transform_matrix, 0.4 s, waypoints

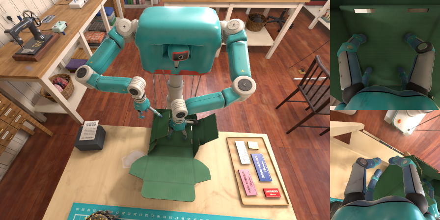R 360 -163 979, 1 4 -100, 25 97 4, 106, tips 0 -20 123, 20 0 123, 0 99 105, -20 0 123. L 425 26 915, 0 0 -100, 71 70 0, 106, tips 0 59 123, 58 0 123, 0 -60 123, -58 0 124. Base. Camera 831 6 1683, -58 -7 -81, -8 100 -2
right matrix: -0.967 0.254 0.009 0.360 0.255 0.966 0.036 -0.163 0.001 0.037 -0.999 0.979; gripper: 0.106; thumb: 0.000 -0.020 0.123; index: 0.020 0.000 0.123; middle: 0.000 0.099 0.105; ring: -0.020 0.000 0.123
left matrix: -0.705 0.709 0.003 0.425 0.709 0.705 0.002 0.026 -0.001 0.003 -1.000 0.915; gripper: 0.106; thumb: 0.000 0.059 0.123; index: 0.058 0.000 0.123; middle: 0.000 -0.060 0.123; ring: -0.058 0.000 0.124
base: 0.000 0.000 0.000

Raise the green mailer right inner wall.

right matrix: -0.966 0.259 0.028 0.362 0.260 0.958 0.123 -0.230 0.005 0.127 -0.992 0.975; gripper: 0.101; middle: 0.000 0.095 0.108
left matrix: -0.702 0.712 -0.007 0.424 0.712 0.702 0.002 0.028 0.006 -0.004 -1.000 0.903; thumb: 0.000 0.060 0.123; index: 0.061 0.000 0.124; middle: 0.000 -0.059 0.123; ring: -0.066 0.000 0.123
base: 0.000 0.000 0.001
